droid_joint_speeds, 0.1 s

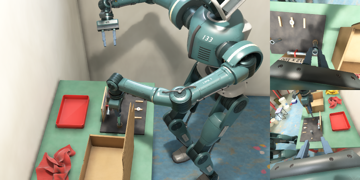R joints 3 75 6 103 -61 76 -57, 419 -341 251, 25 71 -66, 93 -36 -4, 40. L joints 81 5 -90 62 -97 84 -164, 534 -8 120, -1 -1 -100, 65 76 -1, 18. Torso joints 430. Base. Camera 919 1006 1413, -29 -62 -73, -89 45 -2

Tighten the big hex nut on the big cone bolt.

[0.00, 0.00, 0.00, 0.00, 0.00, 0.00, 0.00, 0.63, 0.00, -0.01, -0.01, -0.01, 0.00, 0.01, 0.00, 0.73, 0.000, 0.000, 0.000, 0.00]
